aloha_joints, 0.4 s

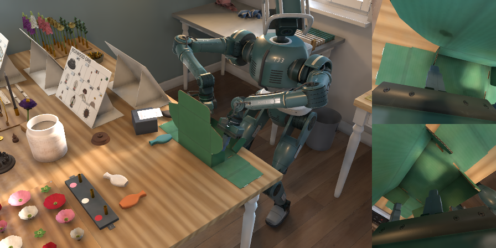R joints 101 28 -102 100 -81 74 -71, 456 -60 116, 4 12 -99, -63 -77 -12, 0. L joints 106 27 -117 105 74 -60 79, 512 84 85, 41 -5 -91, -8 -100 1, 0. Torso joints 298. Base. Camera 1521 892 1109, -57 -59 -57, -72 70 0
[1.850, 0.474, -2.038, 1.831, 1.290, -1.053, 1.386, 0.00, 1.765, 0.489, -1.788, 1.740, -1.417, 1.292, -1.236, 0.00, 0.298, 0.000, 0.000, 0.000]

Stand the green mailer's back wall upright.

[1.839, 0.468, -2.043, 1.817, 1.294, -1.049, 1.378, 0.00, 1.811, 0.554, -1.815, 1.811, -1.401, 1.353, -0.941, 0.00, 0.298, 0.000, 0.000, 0.000]
